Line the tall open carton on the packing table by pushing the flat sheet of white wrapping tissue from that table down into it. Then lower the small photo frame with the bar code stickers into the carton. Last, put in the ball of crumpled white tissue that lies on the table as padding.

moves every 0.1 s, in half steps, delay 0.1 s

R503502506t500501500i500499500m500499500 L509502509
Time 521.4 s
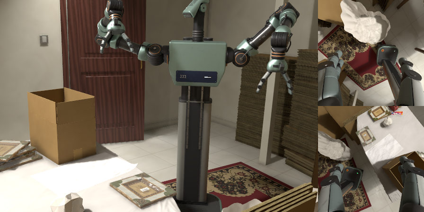C514 R453536663510588453402501481126t500425646i512574647m488574647e427525757 L640576637501600498401501511126t500575645i512426647m488426647e673489709

R513510506500496500500t500503501i500498501m500498501
R527522506502492502500t500512504i500491503m500491503
R545538506504484501500t500503501i500497501m500497501
R561552506506476499500t500512504i500490503m500490503
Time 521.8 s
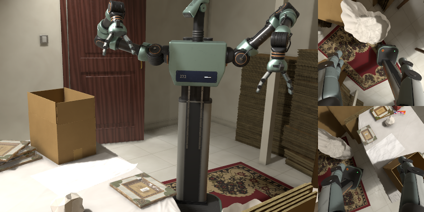C514 R458540663513589455403501474119t500432648i512568649m488568649e426528755 L641576637501600499401501511126t500575645i512426647m488426647e673490709

R573562504505470495500t500496497i500502498m500502498
R579564503505468491500t500505501i500497501m500497501e478586426
R583564505506466487500t500515502i500490502m500490502e488552453
R578562507508468485500t500501500i500500499m500500499e497526476
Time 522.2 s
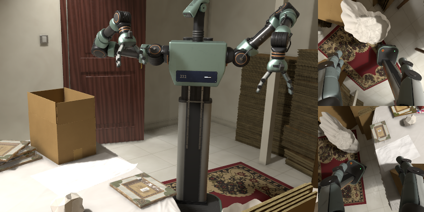C514 R475554663528589464413508452109t500438649i512564649m488564649e422540745 L640576637501600499401501511126t500575645i512426647m488426647e673489709

R572566510508472485500t500491496i500506497m500506497e496536472
R564576511508476487500t500486496e497562462
R543586502505480493500i500506498m500506498e498558470
R525598492500482502500
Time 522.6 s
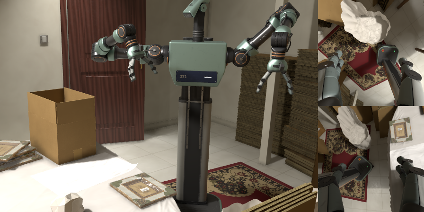C514 R488571664541588476424519437122t500430646i512569647m488569647e422548739 L641576637501600499401501511126t500575645i512426647m488426647e673490709

R510600484495484507500e503558490
R499602480489484510500e504552497
R491602477482484515500e505540505
R485604478478480517500e506540511
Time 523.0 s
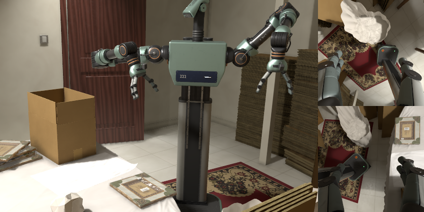C514 R488593659539589475432509427124t500429646i512570647m488570647e422558739 L640576637501600499401501511126t500575645i512426647m488426647e673490709

R479600479476480517500e506530513
R475602481476480517500
R470602486476480517500
R464600489476480517500
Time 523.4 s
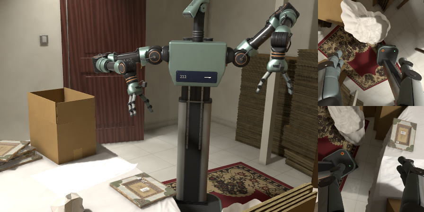C514 R483616653533588465445487417124t500429646i512570647m488570647e423563743 L641576637501600499401501511126t500575645i512426647m488426647e673490709

R455596492476484515500
R449592497478492513500
R442586502481498511500e508522525
R436580507483502506500e508526525
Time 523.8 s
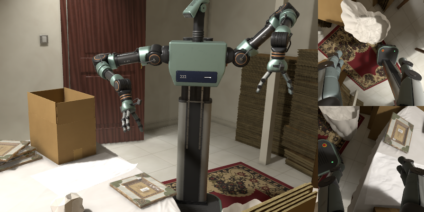C514 R472636650528584453454469417124t500429646i512570647m488570647e424564747 L641576637501600499401501511126t500575645i512426647m488426647e673490709

R429576512485504506500e509522525
R431566513487508506500
R443560514489508506500
R459560514492506503500
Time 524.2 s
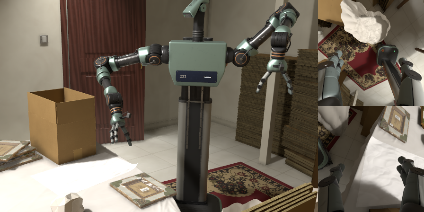C514 R457653650524579444452459422124t500429646i512570647m488570647e427571754 L640576637501600499401501511126t500575645i512426647m488426647e673490709

R481558509496504503500
R501556504
R508550503500500500500
R508536503
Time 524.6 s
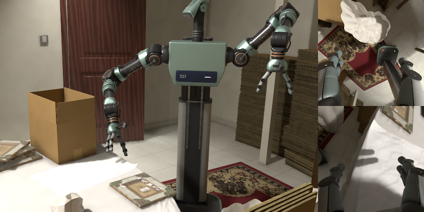C514 R455666650523578442451458424124t500429646i512570647m488570647e438591761 L641576637501600499401501511126t500575645i512426647m488426647e673490709

R505522503
hold
hold
hold
R503498504
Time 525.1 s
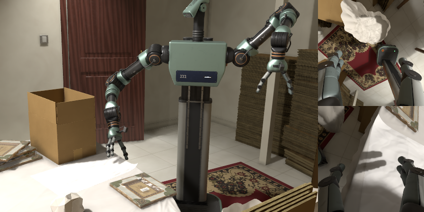C514 R456668650523578442452457424124t500429646i512570647m488570647e441595761 L641576637501600499401501511126t500575645i512426647m488426647e673490709

R503500504
R503504504
R503506506
R503508506
R503510506
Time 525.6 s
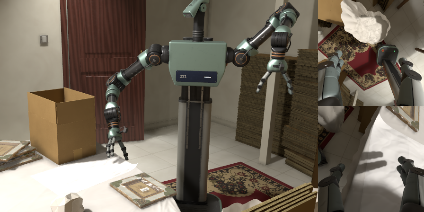C514 R456669651523578442452457424124t500429646i512570647m488570647e442596762 L641576637501600499401501511126t500575645i512426647m488426647e673490709

R503510506
R503508506
R503508506
R503508506
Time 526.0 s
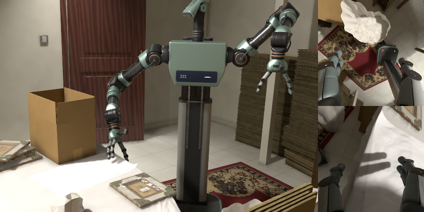C514 R456671651523578442451458424124t500429646i512570647m488570647e444598762 L641576637501600499401501511126t500575645i512426647m488426647e673490709

R501510504
R501510504
R503508504
R503508504
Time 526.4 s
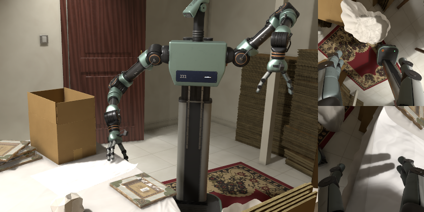C514 R456674651523578442451458424124t500429646i512570647m488570647e445600762 L641576637501600499401501511126t500575645i512426647m488426647e673490709

R502510502
R502510502
R503508504
R501510504
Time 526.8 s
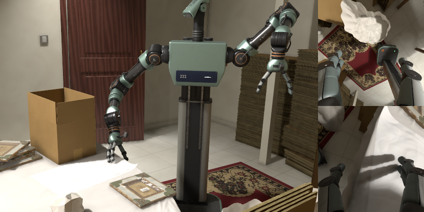C514 R456676651523578442451457424125t500429646i512570647m488571646e447602762 L641576637501600499401501511126t500575645i512426647m488426647e673490709

R503496504
Rm500496501
hold
R500500502
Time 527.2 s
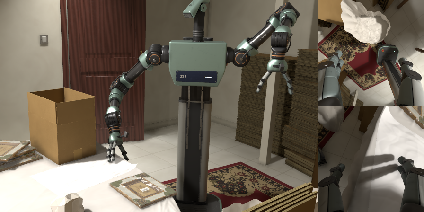C514 R456675651523578442451457424124t500429646i512570647m488570646e447602762 L640576637501600499401501511126t500575645i512426647m488426647e673490709

Rm500500501
hold
R503500506
R503502508m500499500
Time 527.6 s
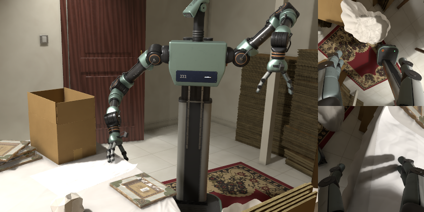C514 R456675651523578442451457424124t500429646i512570647m488571647e447601762 L641576637501600499401501511126t500575645i512426647m488426647e673490709

R510502511
R517500518
R522500525
R524500527m500497500
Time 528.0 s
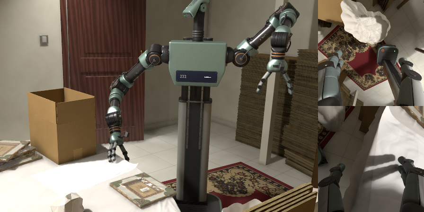C514 R458675654523578442452457424125t500429646i512570647m488571646e447600765 L641576637501600499401501511126t500575645i512426647m488426647e673490709

R526500527
R528500528
R526500527m500498501
R521500523
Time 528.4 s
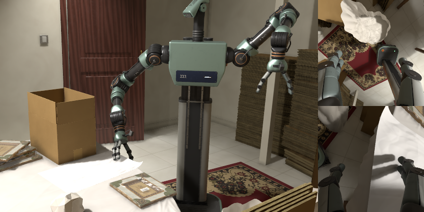C514 R464676659522578442451457424124t500429646i512570647m488570646e448599769 L641576637501600499401501511126t500575645i512426647m488426647e673490709

R519500520
R514500514
R507500509
R505500505
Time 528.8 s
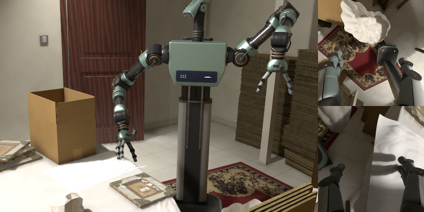C514 R467676663522578442451457424124t500429646i512570647m488571646e448598771 L641576637501600499401501511126t500575645i512426647m488426647e673489709

R503500504m500497501
hold
hold
hold
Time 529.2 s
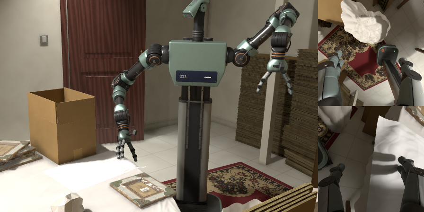C514 R467676663523578442451457424124t500429646i512570647m488570646e448598771 L641576637501600499401501511126t500575645i512426647m488426647e673489709

R503500504
R505500505
Rm500497502
hold
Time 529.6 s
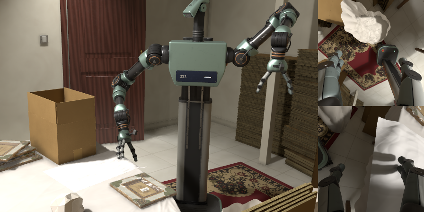C514 R467675663523578442451457424124t500429646i512570647m488571647e448598772 L641576637501600499401501511126t500575645i512426647m488426647e673489709

hold
Rm500496501
hold
R500500500t500501500i500499500m500499500
R497500494496500503500t500508502i500494502m500495502
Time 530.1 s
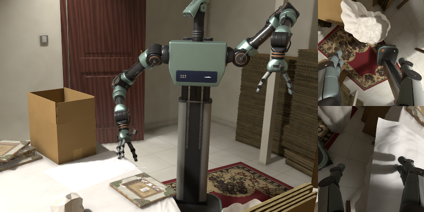C514 R467675663522578442451457424124t500429646i512570647m488570647e448598772 L641576637501600499401501511126t500575645i512426647m488426647e673489709

R495500491493502505500t500516503i500488503m500489503
R494498489491502507500t500525504i500481504m500481504
R492500489491500507500t500519502i500485502m500484503
R493502491491500507500t500518500i500485501m500483502
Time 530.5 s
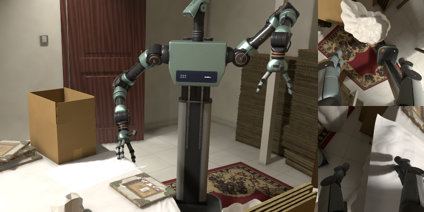C514 R465675660519575436453450427088t500451650i512554650m488559650e450599772 L641576637501600499401501511126t500575645i512426647m488426647e673489709

R495504491491500505500t500506499i500494499m500490500
R495506491493500505500t500499498i500499498m500495499
R493506491493500505500t500494498i500503498m500498498
R493506491493500505500t500493498i500503498m500499498
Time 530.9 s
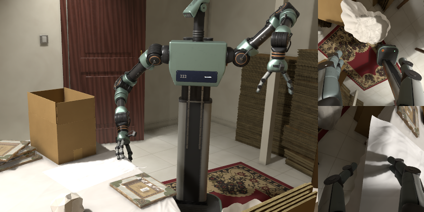C514 R463675657516571431456442431079t500455648i512548649m488553649e452602772 L641576637501600499401501511126t500575645i512426647m488426647e673489709

R495502491493502505500t500496498i500501498m500498498
R497500492495502505500t500492498i500505498m500501498
R497500494495500505500t500500499i500503499m500502499
R497498494493500505500t500498499i500501499m500499499
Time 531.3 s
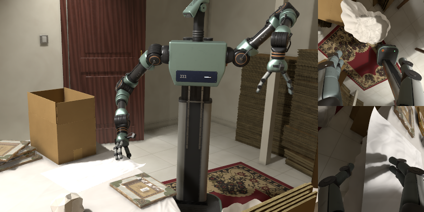C514 R462676655513568427458437434087t500448646i512552647m488553647e454604772 L641576637501600499401501511126t500575645i512426647m488426647e673489709

R499496494493500505500t500503500m500498500
R499496496495500505500t500510499i500492500m500492500
R500498498495500505500t500504500i500495500m500494500
R500498498494500503500t500506500i500494501m500493501
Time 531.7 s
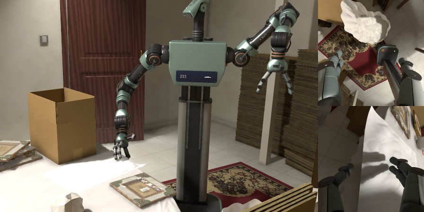C514 R461676653511564424460433437075t500455645i512547646m488547646e456605772 L641576637501600499401501511126t500575645i512426647m488426647e673489709

R500496498496500503500t500497500i500497500m500497500
R502494500496500503500t500499500i500497500m500497500
R502494502496500503500t500500499i500495500m500496500
R503494504t500503500i500496500m500496500
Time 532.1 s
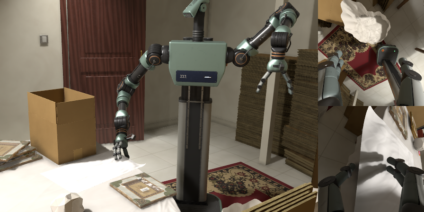C514 R460675652510562422461431439073t500454646i512544647m488544647e456605772 L641576637501600499401501511126t500575645i512426647m488426647e673489709

R505494503t500505500i500495500m500495500
R505494505498500502500t500505500i500496500m500496500
R505494505t500505500i500495500m500495500
R505494507t500505500i500496500m500496500
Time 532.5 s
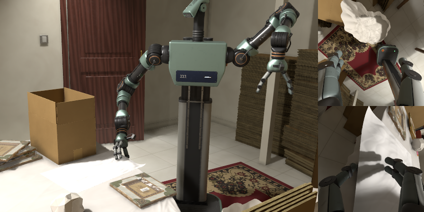C514 R460674652510561422462430440063t500459645i512539647m488539647e456605772 L641576637501600499401501511126t500575645i512426647m488426647e673489709

R505492507t500505500i500495500m500495500
R507492507t500505500i500496500m500495500
R507492507t500505500i500495500m500495500
R505494507t500505500i500495500m500495500
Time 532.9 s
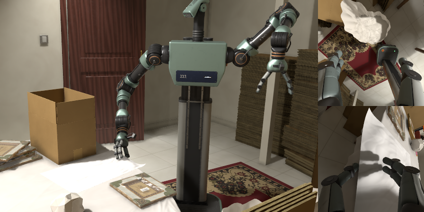C514 R461673653510561422462430440051t500465645i512533647m488533647e455604773 L641576637501600499401501511126t500575645i512426647m488426647e673489709

R505494507t500505500i500495500m500495500
R505492507t500505500i500495500m500495500
R505492507t500505500i500495500m500495500
R505492507t500505500i500495500m500495500
